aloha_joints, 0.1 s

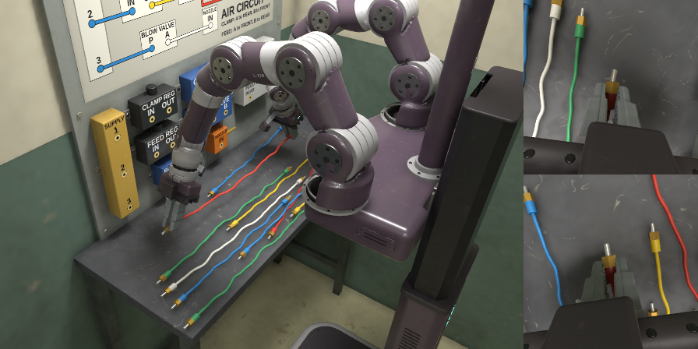R joints 0 33 59 65 -50 34 135, 446 -286 903, 0 -43 -90, -100 1 0, 13. L joints -2 33 60 62 -46 36 132, 450 269 903, -1 42 -91, 100 0 -1, 13. Torso joints 821. Base. Camera -219 857 1693, 45 -67 -59, -81 -58 3
[-0.033, 0.570, 1.044, 1.084, -0.797, 0.623, 2.305, 0.14, 0.002, 0.570, 1.027, 1.128, -0.866, 0.601, 2.350, 0.14, 0.821, 0.000, 0.000, 0.000]

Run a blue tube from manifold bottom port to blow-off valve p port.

[0.071, 0.585, 1.057, 1.064, -0.868, 0.590, 2.271, 0.00, -0.102, 0.605, 1.015, 1.104, -0.802, 0.621, 2.384, 0.00, 0.821, 0.000, 0.000, 0.000]
